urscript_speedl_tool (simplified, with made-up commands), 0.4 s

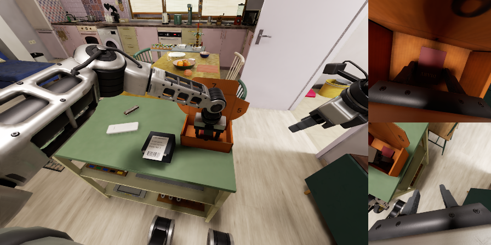R 352 256 266, -9 92 38, 88 -10 46, 50. L 99 412 355, 4 98 17, 98 0 -21, 72. Base. Camera 430, 0 68 73, 100 0 0

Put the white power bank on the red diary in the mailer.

right: speedl(in_tool([0.000, 0.000, 0.000, 0.00, 0.00, 0.00]), a=5)
right: rq_move(138)
left: speedl(in_tool([0.006, 0.000, -0.039, 0.00, 0.00, 0.00]), a=5)
left: rq_move(88)
set_base([0.000, 0.000, 0.000])
